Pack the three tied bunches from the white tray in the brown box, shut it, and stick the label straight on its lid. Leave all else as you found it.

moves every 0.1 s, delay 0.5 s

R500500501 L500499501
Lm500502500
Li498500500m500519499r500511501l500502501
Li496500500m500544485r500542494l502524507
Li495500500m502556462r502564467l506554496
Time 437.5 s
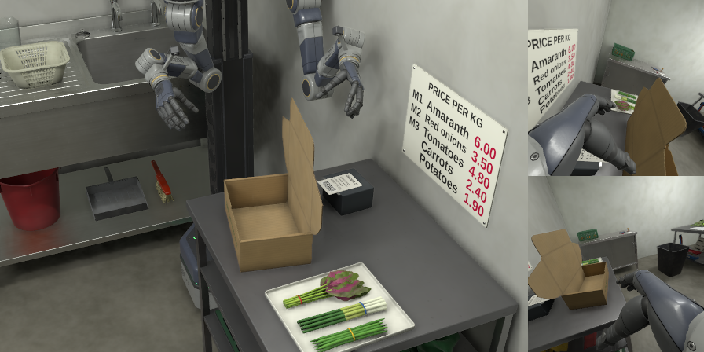C534 R446759725572566476481485403096t515488623i521606624m504606625r487607622l472604602e451769817 L553734699437557448436500577096t515512623i521394624m504394625r487393622l472396602e549767791

Lm502542456r503552448l507562468
Li498500500m502519468r502524454l504539454
Lr501504475l502512462
Lm500501493
Lm500500495r500500498
Rm500498500 Lr500500498l500500498
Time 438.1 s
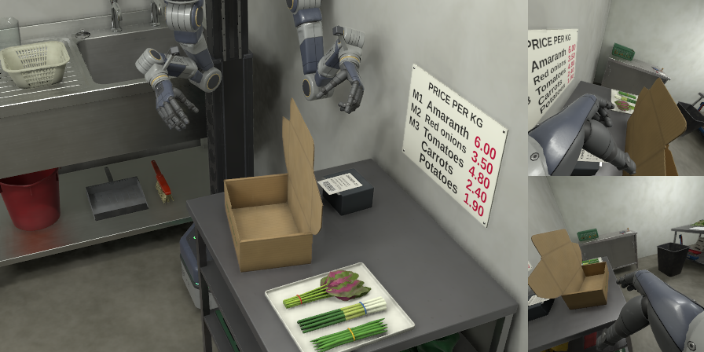C534 R446759724572566476481485403096t515488623i521606624m504606625r487607622l472604602e451769817 L553734699437557448436500577076t515512623i517395624m505447601r488449604l476436606e549767791

Ri498500500m500481499r500489501l500498501
Ri496500500m500456485r500458494l502476507
Ri495500500m502444462r502436467l506446496
Rm502458456r503448447l507438468
Ri498500500m502481468r502475456l504461454
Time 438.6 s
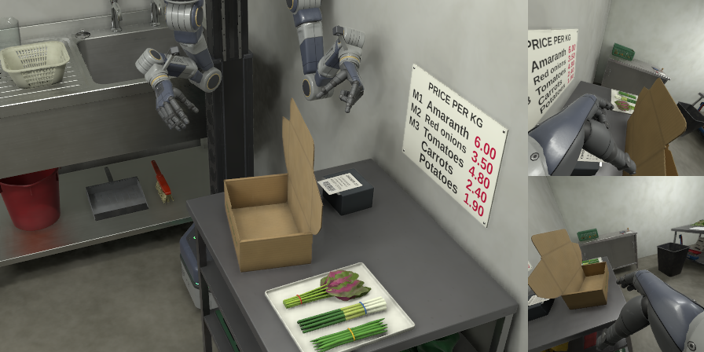C534 R446759724572566476481485403096t515488623i521606624m504606625r487607622l472604602e451769817 L553734699437557448436500577072t515512623i516395624m506456576r490460567l479461561e549767791

Rl502488462
Rm500498493
Rt500501500i499499500m500500495r500501495l501500494 Lt500499500i500501500
Rt500509501i499491501 L498501505500501497500t500491501i499509501
Rt500512501i500489501l500500499 L495502511500503493500t500489501i500511501
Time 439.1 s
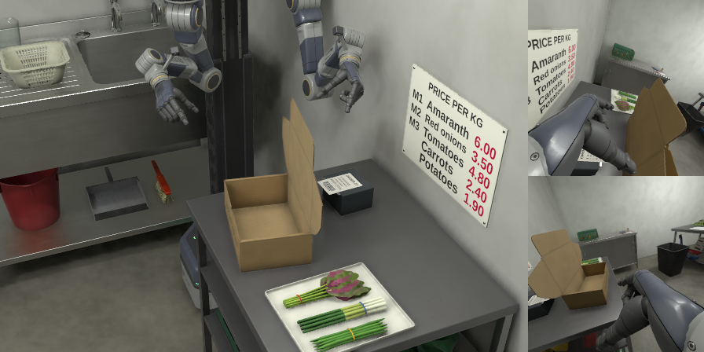C534 R446759725572566476481485403072t515488623i516604624m506546586r490540581l478542588e451769817 L553734699437557448436500577072t515512623i516395624m506456574r490460566l478461560e549767791

Rt500514499i500485496 L493503517500506490500t500486500i500515497
Rt500512494i500487490 L491505522500507486500t500488494i500514490
Rt500513487i501486483 L489506525500508484500t500487487i501514483
Rt501513489i500493494r500500499 L488506525500509484500t501488488i500507493
R499499501t500512497i501491499m500500498r500500497l500500498 L489505525500509484500t500491497i500506499m500500498r500499499l501500498
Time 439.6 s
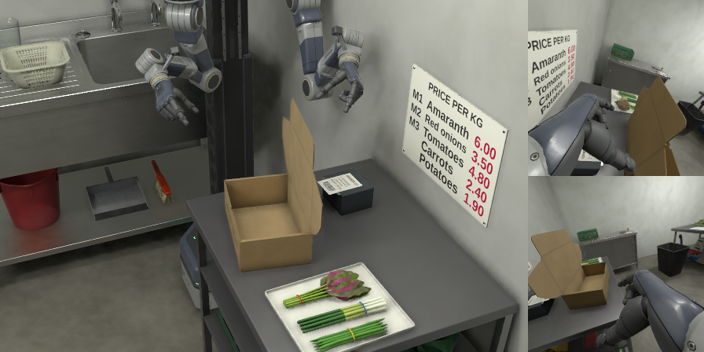C534 R446759724572566476481485403064t515493624i515599625m506544574r490540567l479539560e451769817 L552735700438559449437502578064t515507624i515400625m506456574r490460566l478461560e549767792

Rt500502495i500499497m501500500r500500499l501500500 L489506525500508484500t500498496i500501497m501500500r500499500l501500500
Rt500503496i501496497m500500499l500500499 L489506525500508484500t499497496i500503497l500500499
Rt500509494i501492496m500500497r500500498l500501498 L488506525500509484500t500491494i501508496m500500498r500500498l500500498
Rt499498500i499502500m500500501r500500501l500500501 L489506525500508484500t501485495i502513497m500500497r500500497
Rt500502500i500497498m500500499r500500499l501500500 L489507525500508484500t500502501i500498499m499500500r500500501l500500501
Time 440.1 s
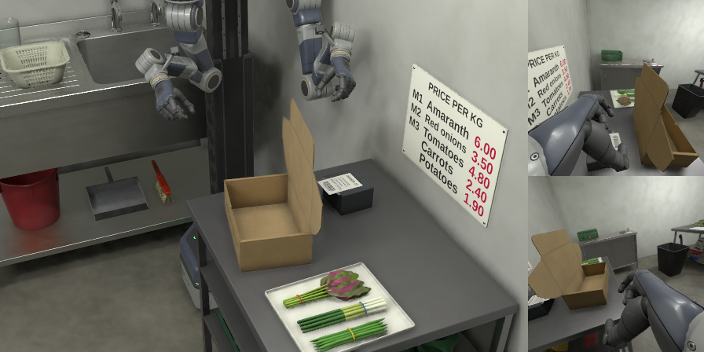C534 R446759725572566476481485403032t516514613i515580613m506544574r490540566l479539560e451769817 L547738712450575457452518586033t516487613i516420612m506456574r490460566l478461560e548770798

Rt500493498i499507498m500500502r500500502l500500501 L488506525500509484500t500507499i499492499m500500502r500500502
Ri500504498m500500501l500500501 L488506525500509485500
L488507525500508485500
L488507525500508484500t500502499
L490506522500507486500
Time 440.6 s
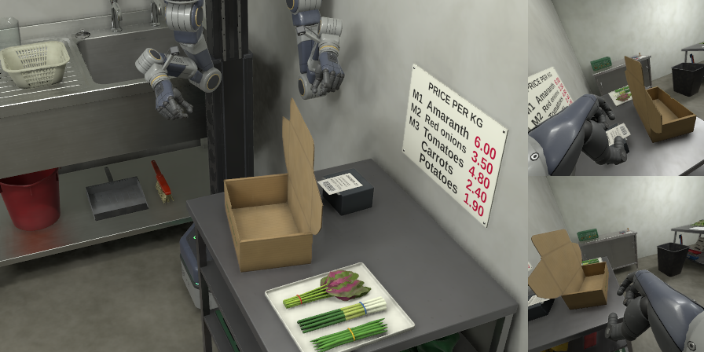C534 R446759725572566476481485403023t515520609i516574610m506544573r490540565l479539558e450769817 L542743726469587462473530592015t516475607i517432608m506456572r490460564l479461557e546773806

L492505518500506489500
L495503512500504492500
L498501506
hold
hold
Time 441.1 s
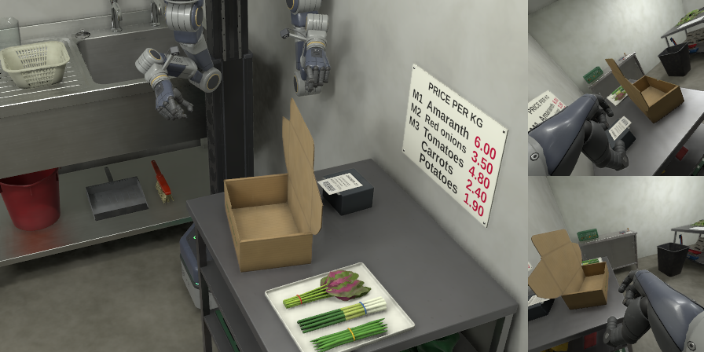C534 R446759725572566476481485403031t516515607i516578608m506544574r490540566l478539560e450769817 L537747740491593465498535594030t516484607i516422608m506456574r490460566l478461560e542776817

hold
hold
hold
R500499502 L499500501
hold
hold
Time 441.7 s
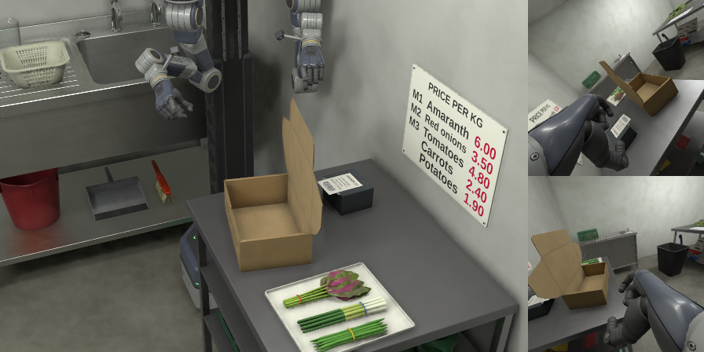C534 R446759724572566476481485403031t516515607i516578608m506544574r490540566l478539560e450769817 L535748744498594465505535594030t516484607i516422608m506456574r490460566l478461560e540776822

hold
B500497500
B501490500
L499499501 B503480500
B504470500
B505460499
B506453499
B507447500
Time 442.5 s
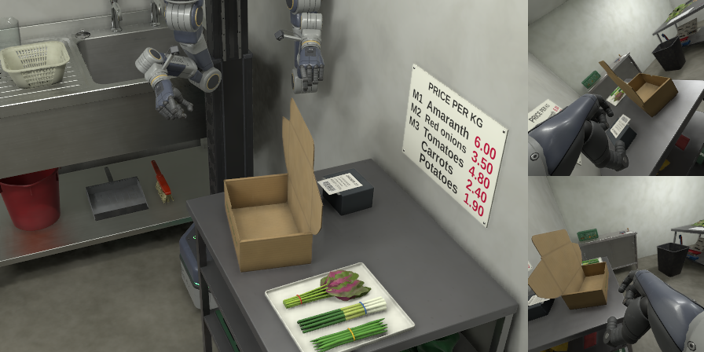C534 R445758725571566476481484403031t516515607i516578608m506544574r490540566l478539560e450769817 L535748743498594465505535594030t516484607i516422608m506456574r490460566l478461560e539776822

R499500501 B507442500
B508439499
B508438499
B508437500
B508438500
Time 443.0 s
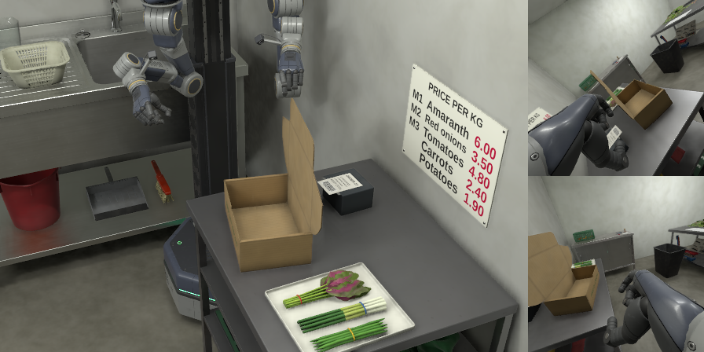C534 R427759714571566476481485403031t516515607i516578608m506544574r490540566l478539560e434769808 L516748733498594465505535594030t516484607i516422608m506456574r490460566l478461560e524776813

B507442499
B506447499
B506453500
B505460500
B504469500
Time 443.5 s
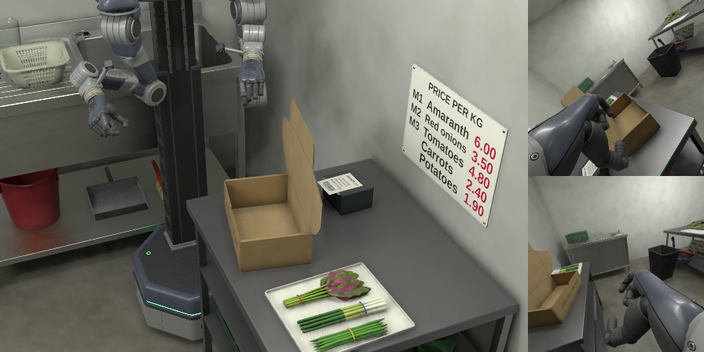C534 R396759698571566476481485403031t516515607i516578608m506544574r490540566l478539560e405769792 L486748716498594465505535594030t516484607i516422608m506456574r490460566l478461560e494776797

B503479500
B502488500
B501495501
B500497505
B500493512
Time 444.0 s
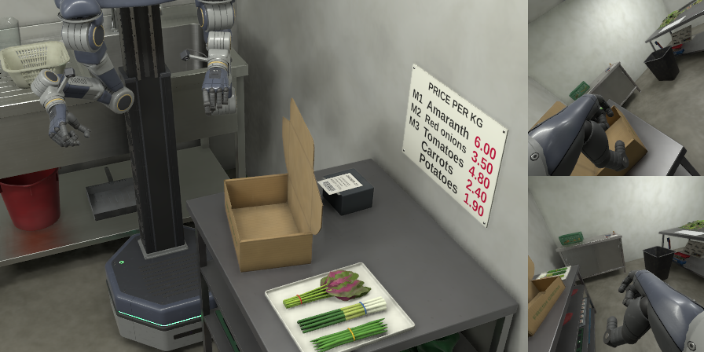C534 R372759685572565476481485403031t516515607i516579608m506544574r490540566l478539560e380769778 L462748703498594466506535594030t516484607i516422608m506456574r490460566l478461560e469776783

B500487519
B500481526
B501477532
B501473538
B501470544
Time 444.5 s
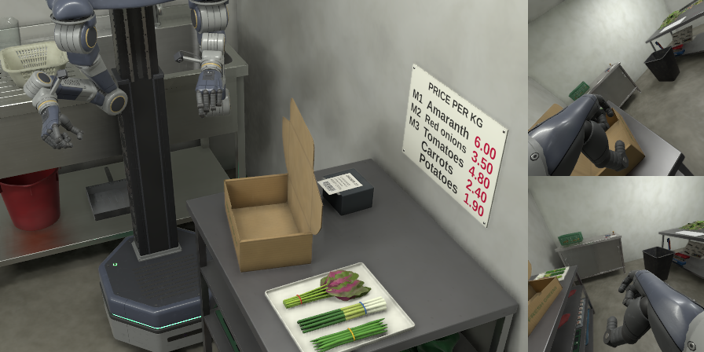C534 R370759682572566476482485403031t516515607i516579608m506544574r490540566l478539560e374769775 L459748702498594465504535594030t516484607i516422608m506456574r490460566l478461560e463776780

L500500501 B501466550
B502463555
B502459560
B503456565
B503453569
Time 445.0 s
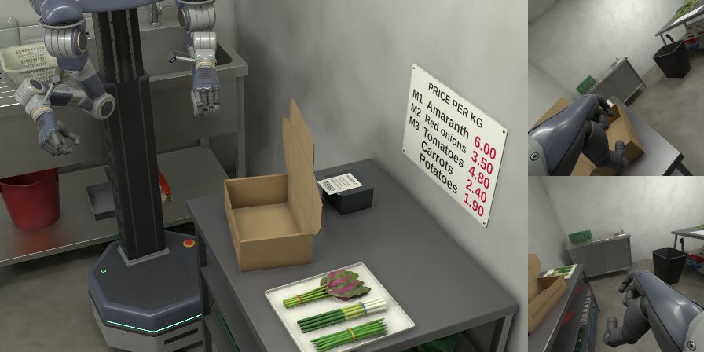C534 R370759674574566485494485401031t516515607i516579608m506544574r490540566l478539560e365769767 L457748704503594465493535594030t516484607i516422608m506456574r490460566l478461560e453776782

B503451572
B504449575
B504447577
B504445579
B504444581
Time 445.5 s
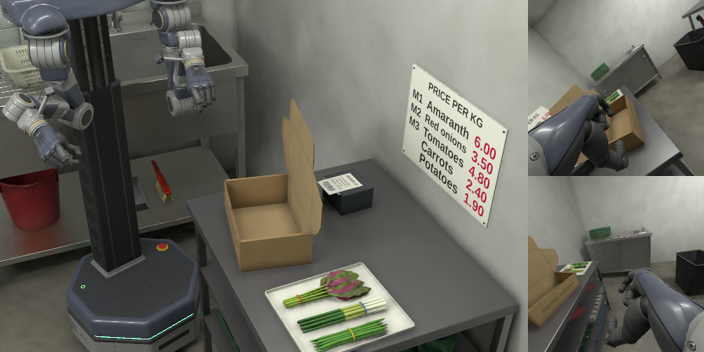C534 R377759659575566502516484403031t516515607i516579608m506544574r490540566l478539560e350769749 L454748708510594467472535589030t516484607i516422608m506456574r490460566l478461560e433776783

B504444583
B504444583
B505444582
B505444581
B504445580
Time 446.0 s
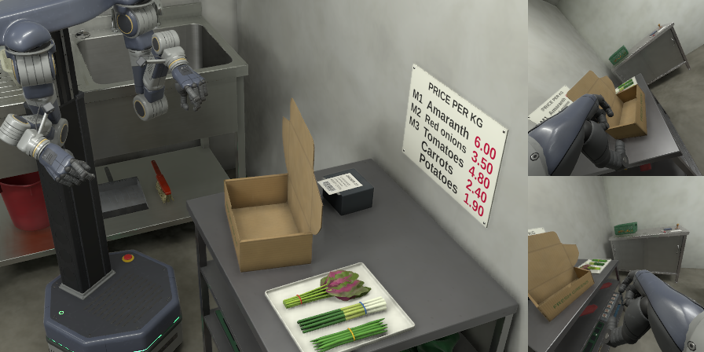C534 R389759641571566524544484412031t516515607i516579608m506544574r490540566l478539560e338769721 L449748711520594471447535577030t516484607i516422608m506456574r490460566l478461560e407776777

B504447579
B504449576
B503450573
B503452570
B503455566
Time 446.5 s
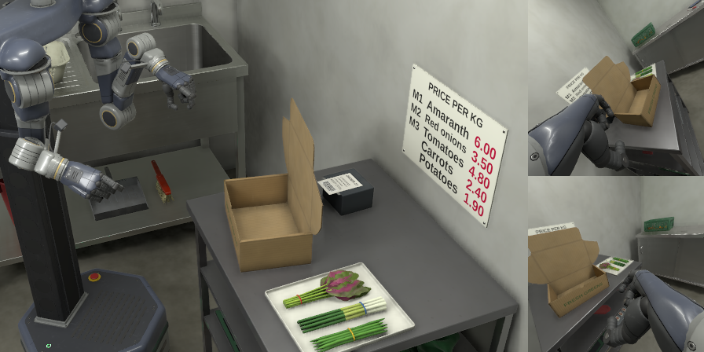C534 R408759628560566546570485430031t516515607i516579608m506544574r490540566l478539560e334769687 L442748712528594479425535557030t516484607i516422608m506456574r490460566l478461560e382776762

B502458561
B502461557
B502465552
B501469546
B501473540
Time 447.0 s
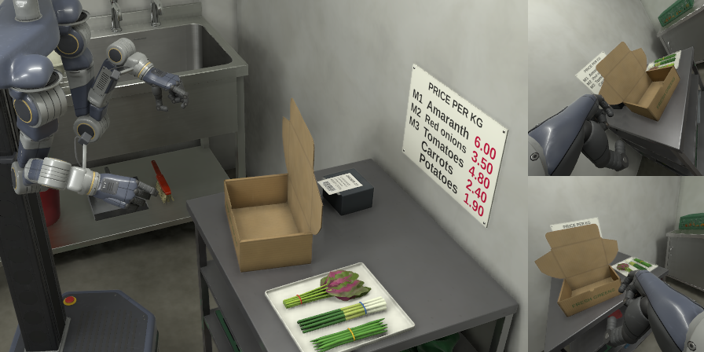C534 R427759621545565561587485453031t516515607i516579608m506544574r490540566l478539560e340769657 L437748712533594488412535533030t516484607i516422608m506456574r490460566l478461560e364776742

B501477534
B500481528
B500485522
B500490515
B500495508
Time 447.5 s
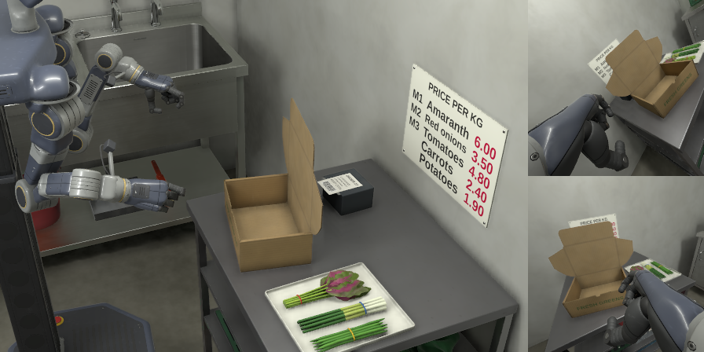C534 R442759620532566569595485471031t516515607i516579608m506544574r490540566l478539560e350769636 L433748711534594495407535515030t516484607i516422608m506456574r490460566l478461560e355776725

B500497502
B501493500
B502485500
B503476501
B505467502
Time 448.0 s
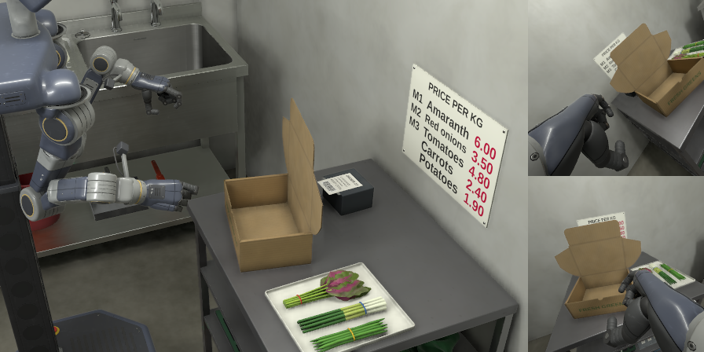C534 R449759620525565571597485480031t516515607i516579608m506544574r490540566l478539560e356769628 L431748710535594498406535507030t516484607i516422608m506456574r490460566l478461560e353776717

B506460502
B506454502
B506448502
B507444502
B508440503
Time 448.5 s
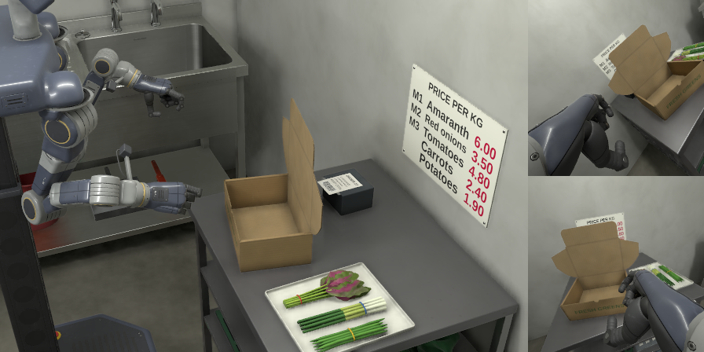C534 R451758617525566571597484480031t516515607i516579608m506544574r490540566l478539560e359769622 L433748706535594497407535506030t516484607i516422608m506456574r490460566l478461560e355776711

B509437503
B509435503
B509435503
B509436503
B508437503
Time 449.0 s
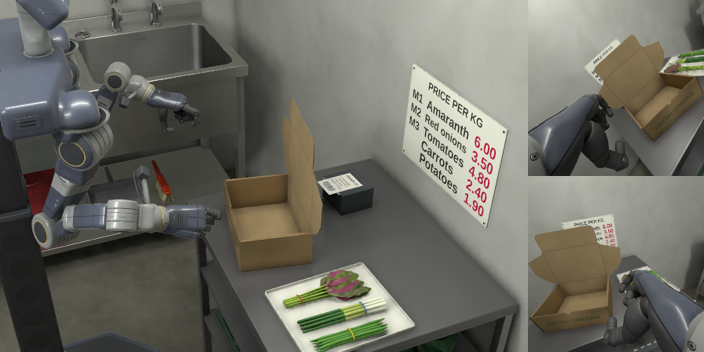C534 R466759590525566571597484481031t516515607i516579608m506544574r490540566l478539560e372769599 L448748680535594498406535506030t516484607i516422608m506456574r490460566l478461560e368776688

B508440503
B508444502
B507449502
B506454502
B505461502
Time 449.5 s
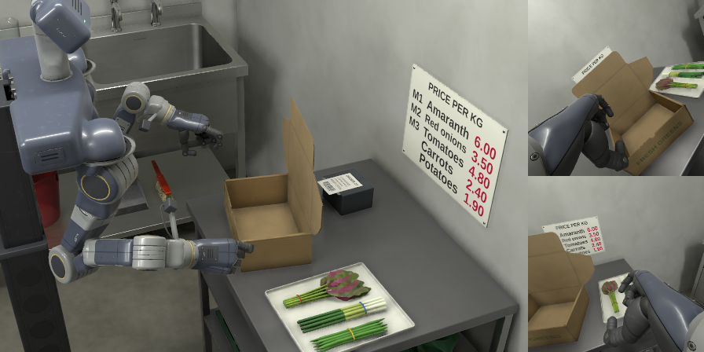C534 R485759560524566572597485482031t516515607i516579608m506544574r490540566l478539560e390769567 L465748649535594499406535505030t516484607i516422608m506456574r490460566l478461560e385776656

B504468501
B503476501
B502484501
B501492501
hold
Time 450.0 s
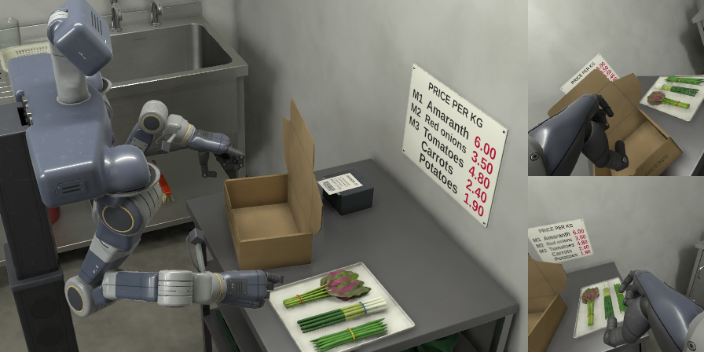C534 R500759535523565572597485483031t516515607i516579608m506544574r490540566l478539560e406769541 L479748624535594499406535504030t516484607i516422608m506456574r490460566l478461560e399776630

hold
hold
hold
hold
R503502502498497498500t501504499i501496500 L497502510500499500500t500499500
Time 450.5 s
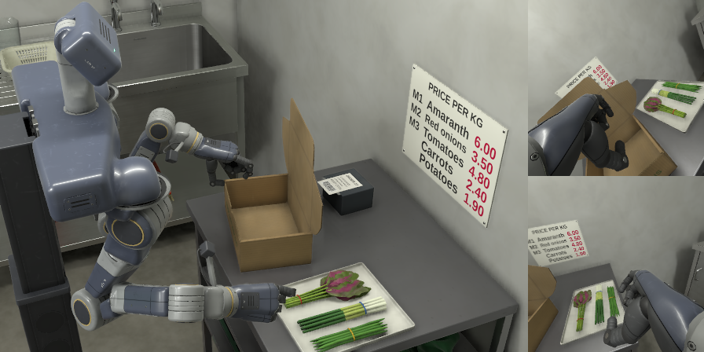C534 R504759527523565572597485483031t516515607i516579608m506544574r490540566l478539560e411769530 L484748616535594499406535503030t516484607i516422608m506456574r490460566l478461560e405776619

R506505506496493496500i500496499r500500499l501500499 L495505524t500496499i500504499r500500499l501500499
R509507509494489494500t500502500i500497500r501500500l501500500 L493508536500498500500t500498500i500503500r500501500l501500500
R511508510493487493500t500503499i500497499r500500499 L492510543500497500500t501495499i501504499r500500499
R512509511492486493500t500508499i501493498m500500497r500500497l500500498 L491511546500497500500t501500500i500501500r500500501
R512509511492486493500t500501500i500498500m500500501r499500500l499500500 L491511547500497500500
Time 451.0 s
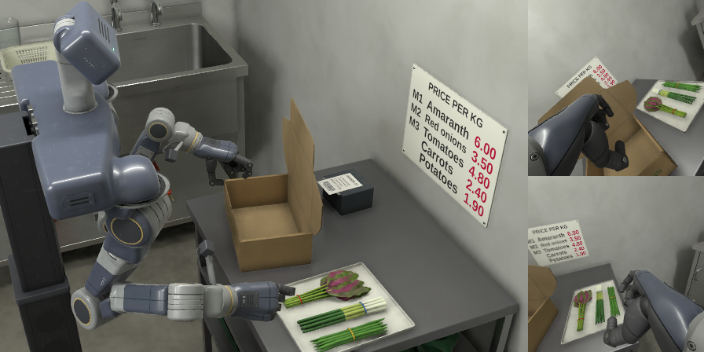C534 R504759527523566572597484484031t516516607i516578608m506544574r490540566l478539560e412769531 L484748617535594499406535503030t516484607i516422608m506456574r490460566l478461560e405776619

R512509511492486492500t500498501i499502501m500500501r500500501l500500501 L491511546500497500500i500499500
R512509510492486492500 L491511546501497500500i500499500
R511509510492486492500 L491511547501497500500
R511509511493487492500i500501500 L491511546500497500500
R512509511493487493500 L491511546500497500500
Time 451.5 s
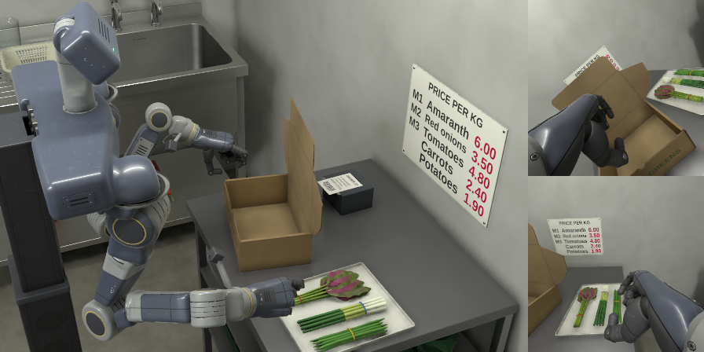C534 R510764532515572567596472509019t516523606i517571606m506544573r490540564l479539558e418772526 L480753639535594500406534499025t516480606i516426607m506456574r490460566l479461559e401776617

R511509511492486493500 L491511546500497500500
R511509511492486492500 L491510546500497500500
R512509511492486492500 L491510546501497501500
R512509511492486493500 L491510546501497501500
R511509510492487493500 L492510544500497500500
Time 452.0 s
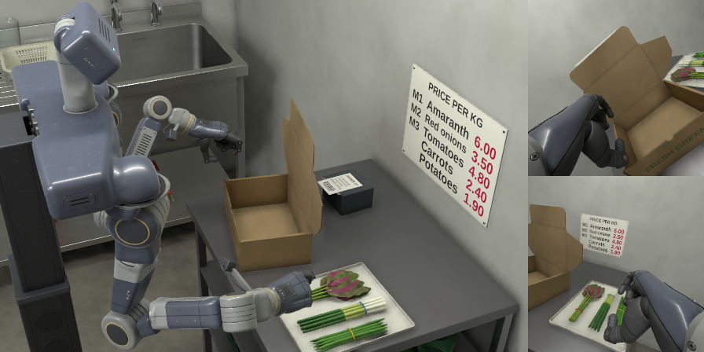C534 R517769538509580559585462538025t516519607i516574608m506544574r490540566l479539560e429775523 L476760665535594502406535494026t517482606i516425607m506456574r490460566l479461560e405776620

R511509510492487492500 L493509536500497500500
R511509511493486492500 L494506527501498500500
R511510511493486493500 L496502514
R511510510492486493500 L498500503
R511509510492486492500
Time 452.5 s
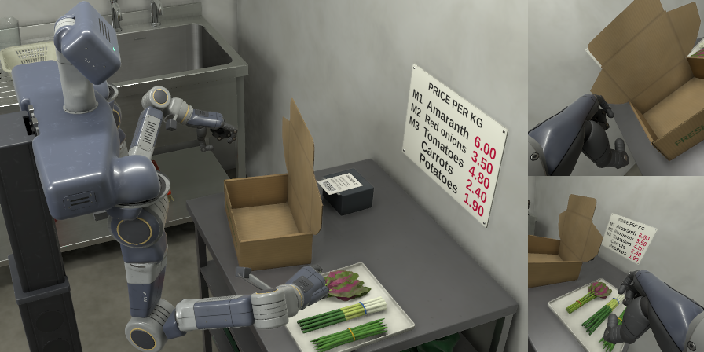C534 R524775544506587548565460565025t516519607i516575608m506544574r490540566l479539560e441776521 L471766691534594504407534489026t517482606i516425607m506456574r490460566l479461560e412774631

R511509510493487492500
R511509511492487492500
R511509511492486492500
R511509511492486493500
R511510510492486493500
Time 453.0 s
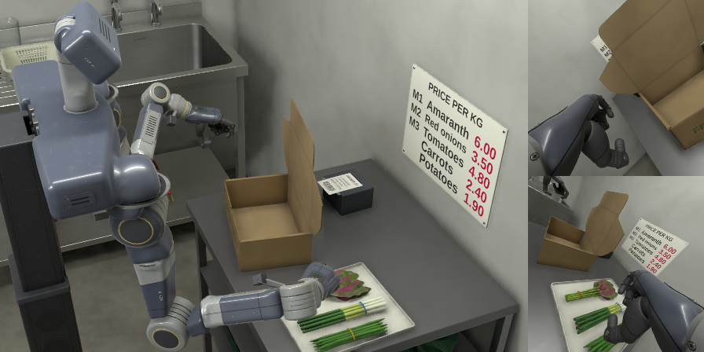C534 R531781550507593536539464585025t516519607i516575608m506544574r490540566l479539560e452776521 L470768701534594505407534487026t517482606i516425607m506456574r490460566l479461560e415772637

R511510510493486492500
R511509511493487492500
R510509511492487492500
R510510511492486493500
R511510510493486493500
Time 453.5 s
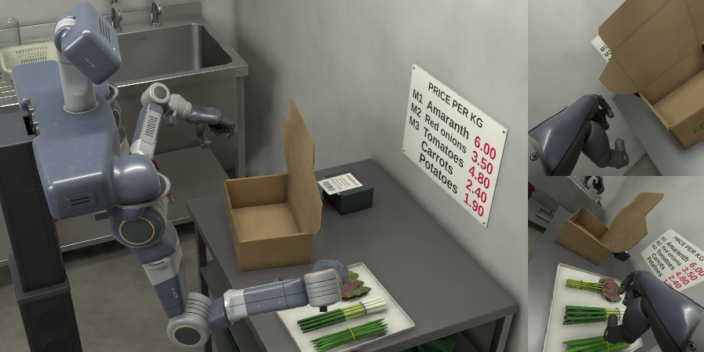C534 R538787556512596525510474596025t516519607i516575608m506544574r490540566l479539560e462774522 L470768701534594505407534487026t517482606i516425607m506456574r490460566l479461560e414772637

R511509510493487492500
R508507508494489493500
R505505506495492495500
R503503503498495498500
hold
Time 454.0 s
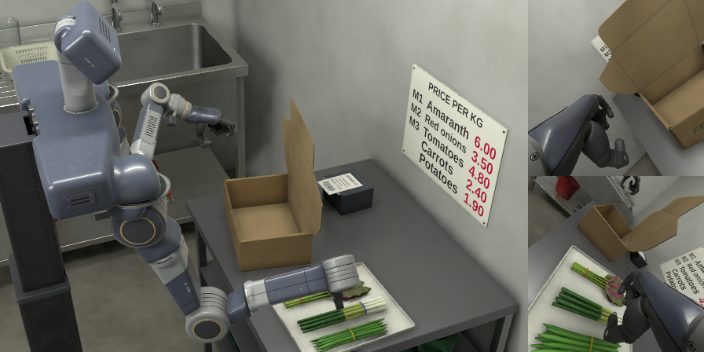C534 R544793562521597515480489597025t516519607i516575608m506544574r490540566l479539560e471770523 L469768701534594505407534487026t517482606i516425607m506456574r490460566l479461560e414772637

hold
R499499499
R499500500t500499500i500501500
R500508500498500503500
R502517501497500507500t500498500i500502500
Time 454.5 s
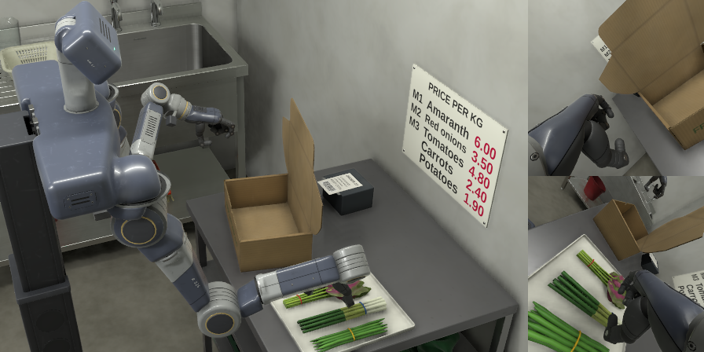C534 R548796566527596510465500594025t516519607i516575608m506544574r490540566l479539560e476768524 L469768701534594505407534487026t517482606i516425607m506456574r490460566l479461560e414772637

R505523502496500510500t500498500
R505526502496500510500t500498500i500502500
R503523501497500507500
R501517500499500504500
R499514500
R498512500500500500500
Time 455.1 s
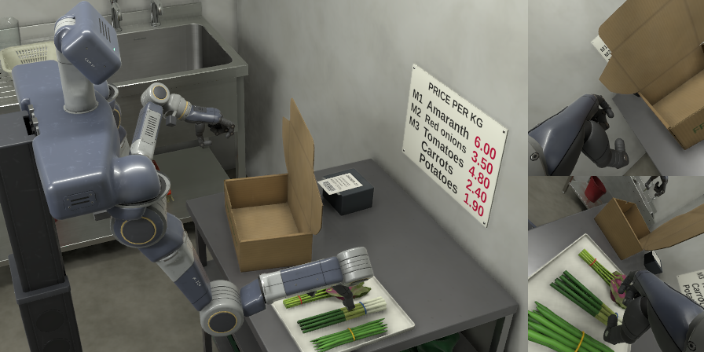C534 R549800566522597508465500594026t516518607i516576608m506544574r490540566l479539560e479766524 L469768701534594505407534487026t517482606i516425607m506456574r490460566l479461560e414772637

R497508504
R497505507
R499506503
R500507497
R501504496500501500500
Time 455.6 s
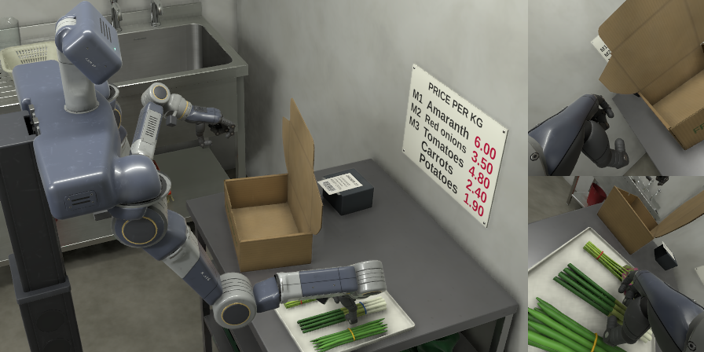C534 R550812566510599504465500594029t516517607i516578608m506544574r490540566l479539560e484763525 L470768701534594505407534487026t517482606i516425607m506456574r490460566l479461560e414772637

hold
hold
Ri500496500
R499501498i500495500
Ri500495500
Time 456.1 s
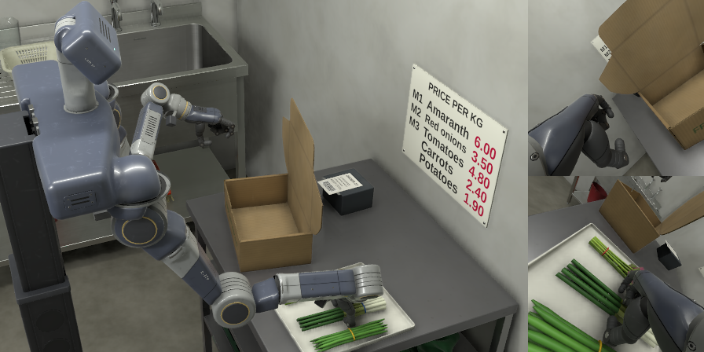C534 R550816568510599504464500593029t516516607i516577608m506544574r490540566l479539560e484763526 L469768701534594505407534487026t517482606i516425607m506456574r490460566l479461560e414772637

Ri501495500 L500499499
Ri501495500
Ri501495500
Ri500495500
Ri500495500
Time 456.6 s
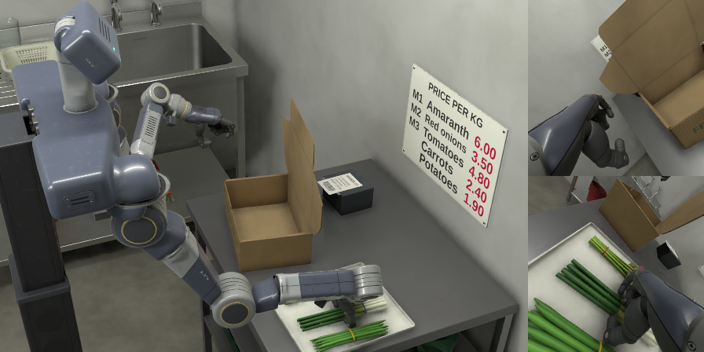C534 R550816568510599504465500594028t516516607i516574607m506544573r490540566l479539560e484763526 L469768701534594505407534487026t517482606i516425607m506456574r490460566l479461560e414772637

Rt500501500i500499500
R499500498t500504500i500498499m500500499r500500499l500500499
R500494498500500501500t500506499i501496498m500500497r500500497l500500497
R500486498499500502500t500505499i501496498l501500497
R500475499i501495498m500500497r500500497
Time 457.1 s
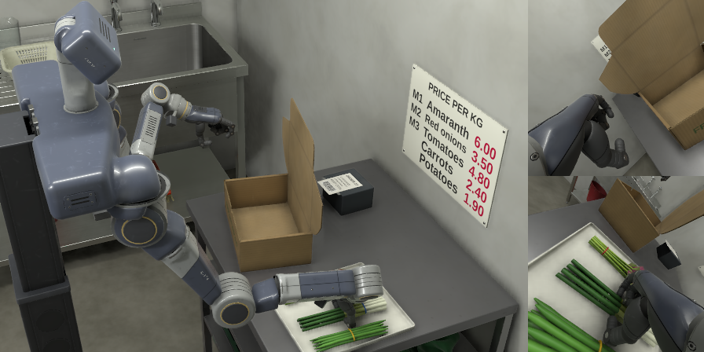C534 R550816568510599504465500594024t516516607i517567608m506544573r490540566l479539560e484763526 L470768701534594505407534487026t517482606i516425607m506456574r490460566l479461560e415772637

R496469499500501501500t500504498i501493497m500500497r500500497l501501497
R486466498501506501500m500500497
R476467497501512501500i501493498m500500497r500500497
R468471502502515500500m500500497r500500497l500500498
R464474509502517499500
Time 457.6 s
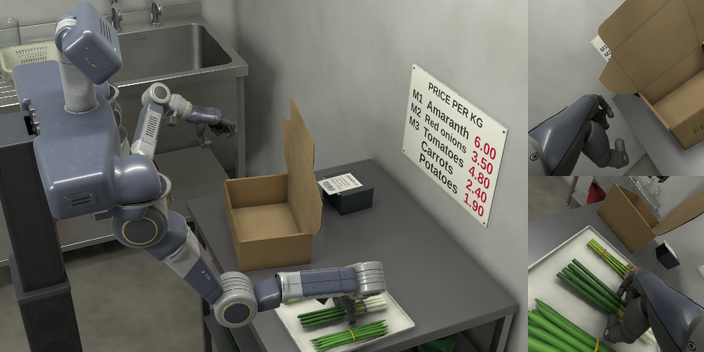C534 R550812567508600503465500594021t517520607i517568608m506544571r490540563l479539557e485763526 L470768701534594505407534487026t517482606i516425607m506456574r490460566l479461560e415772637

R463474518502518499500t499503498m500500497r500501497l500500498
R464475524502518499500
R464476526503518499500
R464476526503518499500m500501499r499501499l500501499
R467478527503518500500
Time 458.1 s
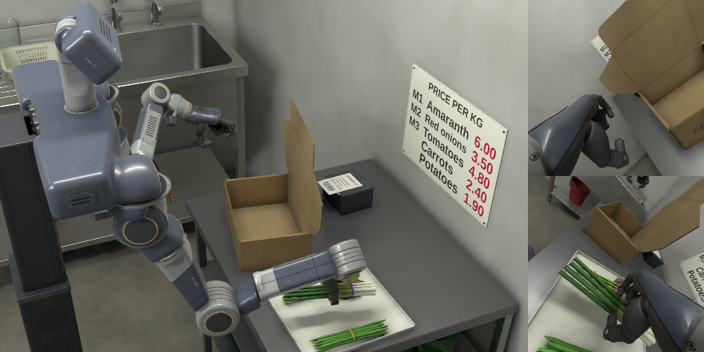C534 R539795568508600504484498599021t517520608i517568609m506544566r490540559l479540554e475768525 L470768701534594505407534487026t517482606i516425607m506456574r490460566l479461560e414772637

R471480529503518500500
R476484530503518499500t498503498r500501499l500501499
R481487531503518499500
R485490532502518499500
R489492534502519499500
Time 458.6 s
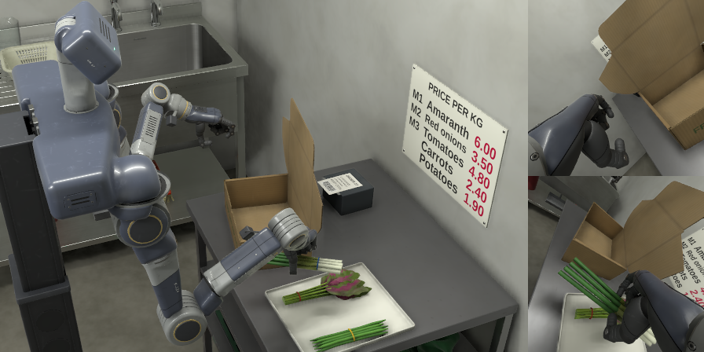C534 R519782582512599504518494598021t517520608i517568609m506544563r490541557l479541552e456775525 L470768701534594505407534487026t517482606i516425607m506456574r490460566l479461560e415772637

R493495535503519499500
R497497535503518499500
R500499536503518499500
R502500537503518499500
R503501537503518499500
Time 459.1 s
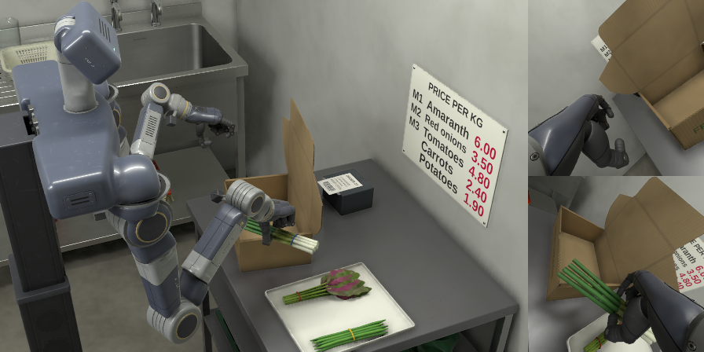C534 R509775599515599503550489586021t516520608i517568609m506545563r490542556l478542551e452775526 L470768701534594505407534487026t517482606i516425607m506456574r490460566l479461560e415772637

R503500537503518499500
R503500537503519499500
R502500537503519499500
R502501537502518499500
R503501536502517499500
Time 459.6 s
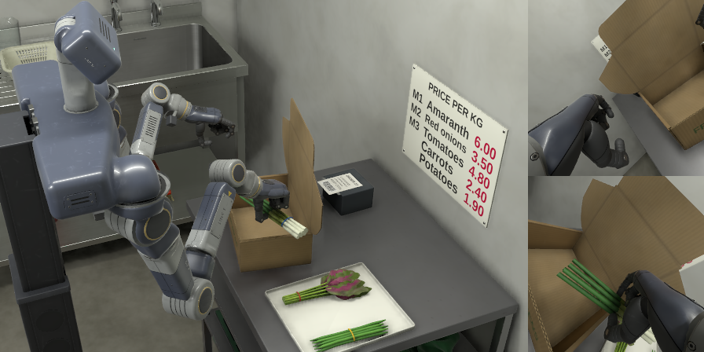C534 R509775620518598502576484563021t516521608i517568609m506545563r490542556l478542551e459772538 L470768701534594505407534487026t517482606i516425607m506456574r490460566l479461560e415772637

R503500530503515499500
R502499522502511499500
R500499510501506499500
R500499501
hold
